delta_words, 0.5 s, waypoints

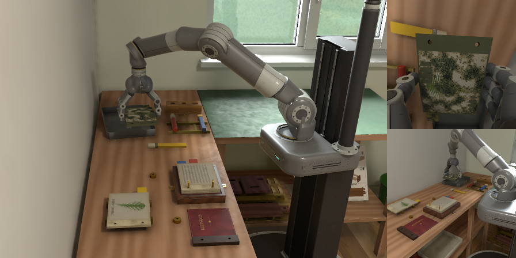R -201 795 1845, 1 100 -2, -97 1 -24, 131, tips 0 -78 176, 30 76 179, 0 76 178, -30 76 178. Base. Camera 913, 1 42 91, 100 -3 0

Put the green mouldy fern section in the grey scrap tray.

R left 67 down 12 away 104 tipaway 1 ccw 2 tipleft 1 close 15t500505501i500498500m500497500r500498500 B500500500
